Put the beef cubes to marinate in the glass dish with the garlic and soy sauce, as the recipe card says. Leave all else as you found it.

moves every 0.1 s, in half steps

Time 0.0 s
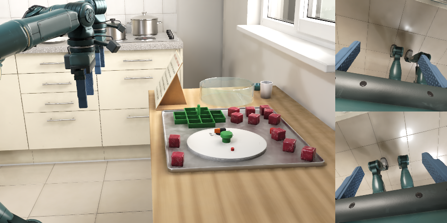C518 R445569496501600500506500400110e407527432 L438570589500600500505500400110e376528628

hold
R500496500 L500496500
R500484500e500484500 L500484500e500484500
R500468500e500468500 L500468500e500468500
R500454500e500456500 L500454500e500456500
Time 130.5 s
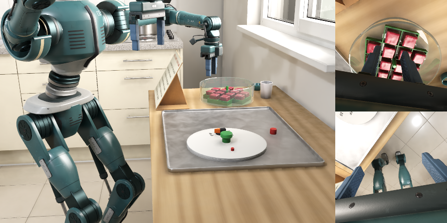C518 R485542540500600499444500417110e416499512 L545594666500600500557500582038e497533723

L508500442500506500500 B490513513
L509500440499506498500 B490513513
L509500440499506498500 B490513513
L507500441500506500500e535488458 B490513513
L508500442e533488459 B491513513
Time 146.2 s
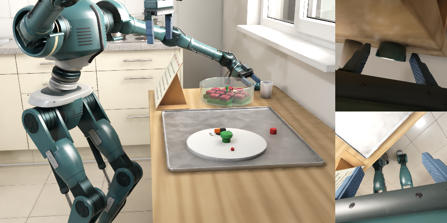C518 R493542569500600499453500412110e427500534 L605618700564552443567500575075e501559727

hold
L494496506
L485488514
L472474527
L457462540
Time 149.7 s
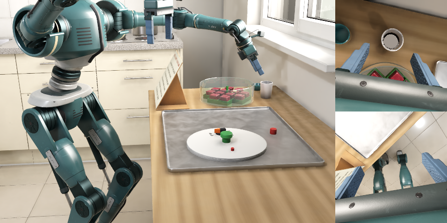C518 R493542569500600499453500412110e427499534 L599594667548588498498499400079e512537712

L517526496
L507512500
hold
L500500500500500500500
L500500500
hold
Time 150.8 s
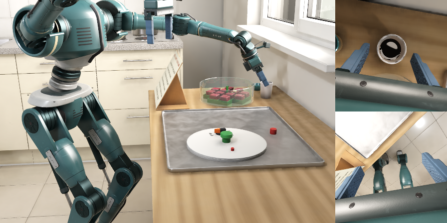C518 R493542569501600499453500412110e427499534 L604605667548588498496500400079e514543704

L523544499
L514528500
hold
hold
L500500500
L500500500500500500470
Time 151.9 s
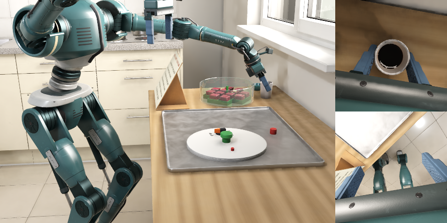C518 R493542569500600499453500412110e427499534 L608612667548588498496500400054e514547697

hold
hold
L500492500
L500478500
L502454499
L500430500
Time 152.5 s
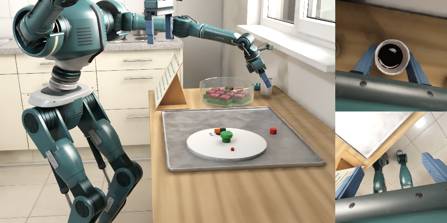C518 R493542569500600499453500412110e427499534 L608607667548588498496500400054e514545698

L494414499498498501500
L486412497498494501500
L464432492498486504500
L434462486495474508500e493466545
L413486483492466510500
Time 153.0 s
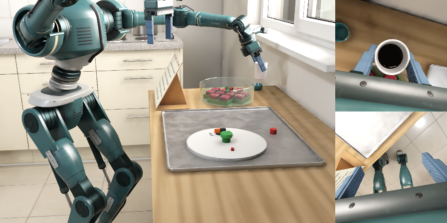C518 R493541569500600499453500412110e427499534 L598589664545589502510497401054e514535707

L404496481492462510500
L403502479492460510500
L402502478490460511500
L402502478490462511500
L402500478492462510500
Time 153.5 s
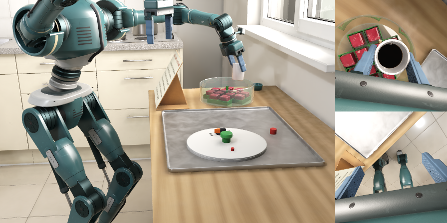C518 R493542569500600499453500412110e427499534 L572589659535593509544492411054e511532716

L402502478493462512500
L402502478492462513500
L416502481492466510500
L439502487494476506500
L464502492496486505500
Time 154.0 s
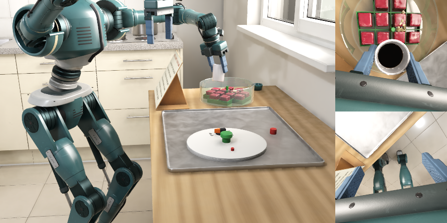C518 R493542569500600499453500412110e427499534 L552589655525596512567491427054e510532718

L485502495
L496500498
hold
hold
L499498498493500504500
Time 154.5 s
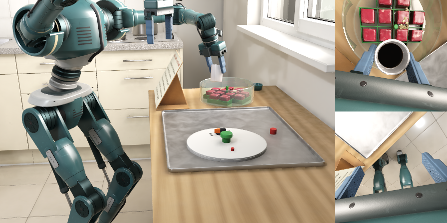C518 R493542569500600499453500412110e427499534 L551589655524596512569491428054e510532718

L498498497484500508500
L498498497473500513500
L500498496468500516500
L500498496466500517500
L497500495466500517500
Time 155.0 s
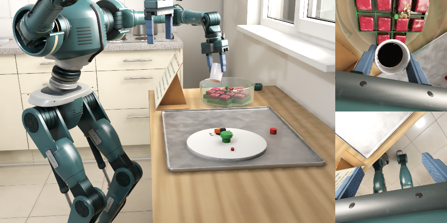C518 R493542569500600499453500412110e427499534 L550589653511598486570482431054e507535725

L498502497468500516500e485506529
L499506498471500514500
L501508497473500513500
L499510498474500512500
L498510497474500512500
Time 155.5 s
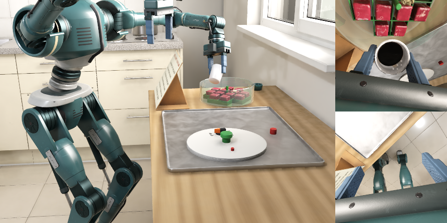C518 R493542569500600499453500412110e427499534 L550591653499592461573474437054e503537731

L499510498474500515500
L500508500474500515500
L500506500474500512500
L498506501474500512500
L501504502473500513500
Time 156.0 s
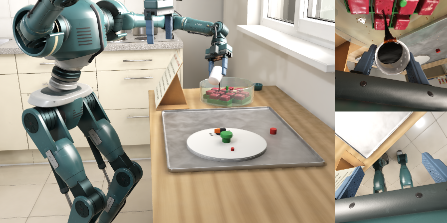C518 R493542569501600499453500412110e427499534 L550593653488580441577470444054e501541735

L501504502473500513500
L501500502473500513500
L501498502473500513500
L502496503474500512500
L501494502475500514500
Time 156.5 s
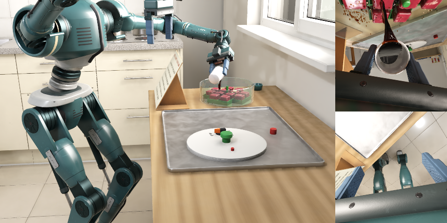C518 R493542569500600499453500412110e427499534 L550593653481563425580466451054e499546736

L499492503474500515500
L502490503473500513500
L500490504473500513500
L502488503473500513500
L503488505475500514500
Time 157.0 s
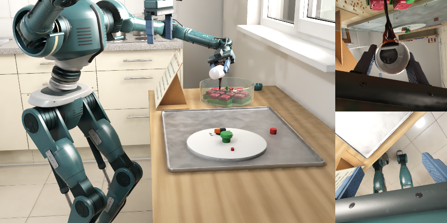C518 R493542569501600499453500412110e427499534 L551591654474540412585466460053e499551734

L502486506475500514500
L502486506473500513500e504516488
L502486506473500513500e506516487
L503486505473502513500
L503486505474500512500
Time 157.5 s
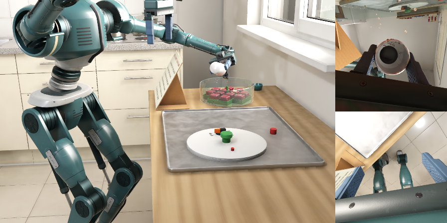C518 R493542569500600499453500412110e427500534 L551587656470512405589468468053e500556731

L503486505474500512500
L502490506477500512500
L503492505480500510500
L502496503
L500498500497500502500
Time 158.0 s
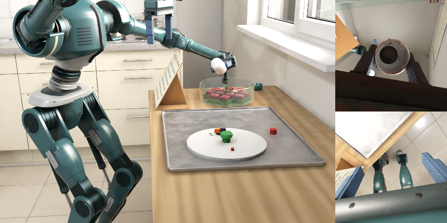C518 R493542569500600499453500412110e427499534 L552584657470495405592470473053e501561727

hold
hold
hold
hold
hold
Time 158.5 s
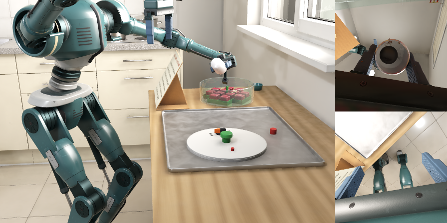C518 R493542569500600499453500412110e427499534 L552584657470495405592471473053e501561727

hold
hold
hold
hold
hold
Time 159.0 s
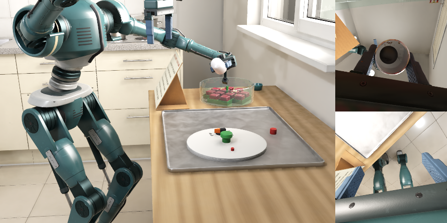C518 R493542569500600499453500412110e427499534 L552584657470495405592471473053e501561727

hold
hold
hold
hold
hold
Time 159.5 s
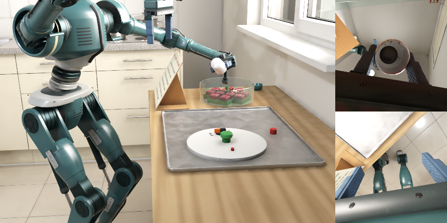C518 R493542569500600499453500412110e427499534 L552584657470495405592471473053e501561727

hold
hold
hold
hold
hold
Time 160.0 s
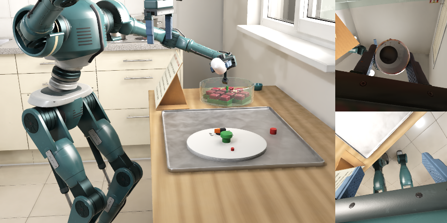C518 R493542569500600499453500412110e427499534 L552584657470495405592471473053e501561727

hold
hold
hold
hold
hold
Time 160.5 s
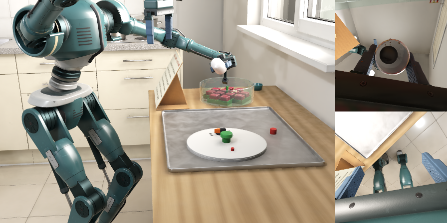C518 R493542569500600499453500412110e427499534 L552584657470495405592471473053e501561727

hold
hold
hold
hold
hold
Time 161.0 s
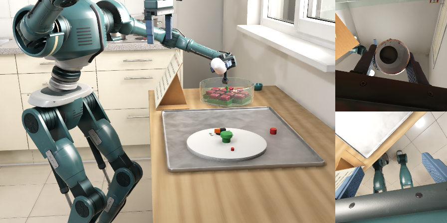C518 R493542569500600499453500412110e427499534 L552584657470495405592471473053e501561727

hold
hold
hold
hold
hold
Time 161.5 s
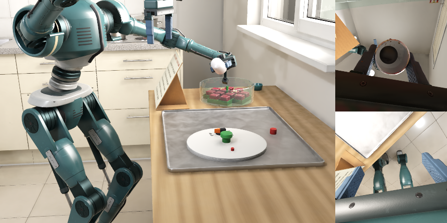C518 R493542569500600499453500412110e427499534 L552584657470495405592471473053e501561727

hold
hold
hold
hold
hold
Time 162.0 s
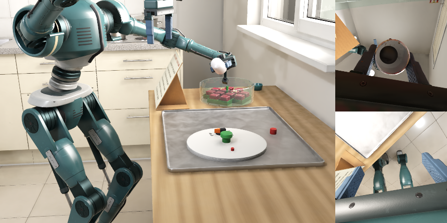C518 R493542569500600499453500412110e427499534 L552584657470495405592471473053e501561727

L499504498508500495500
L497510495520500490500
L495518489537500481500
L493526485555500474500
L491528487564500470500
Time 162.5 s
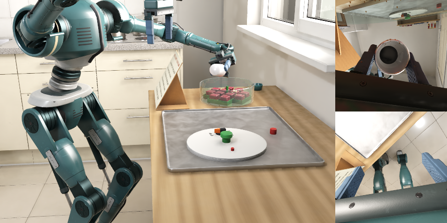C518 R493542569500600499453500412110e427499534 L551589654472529409587467463053e500554732

L493526490568500468500
L495518492568500465500
L498508494568500465500
L498502497568500465500e513454491
L500500500568500465500
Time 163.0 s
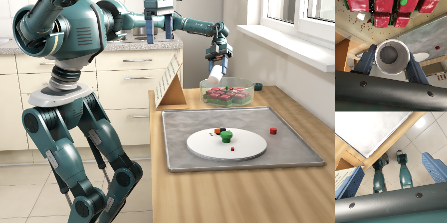C518 R493541569500600499453500412110e427499534 L550592652490582444576470442053e500542735

L502498503568500465500
L504496507569500467500
Re498500501 L505490508569500467500e533464445
L511488510565502465500
L543486515553512468500
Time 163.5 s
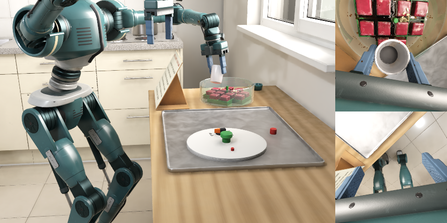C518 R492542569500600499453500412110e427499534 L552590654519598500567487427053e508533723

L578490521539526472500
L603496526525538479500
L611500528516544485500
L616500528511546488500
L617500527508548487500
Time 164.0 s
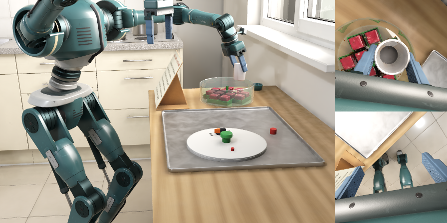C518 R493542569501600499453500412110e427499534 L579589661537592509536494407053e511532715

L616500525508548487500
L613502524508546487500
L607516521507544488500
L594532520505538490500
L558560512505524492500
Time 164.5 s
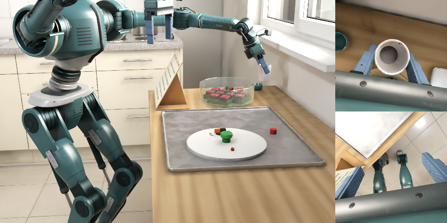C518 R493542569501600499453500412110e427499534 L606593666547588499499500400053e514536703

L525580505
L506584501
L501572502
L500550500
L499528498
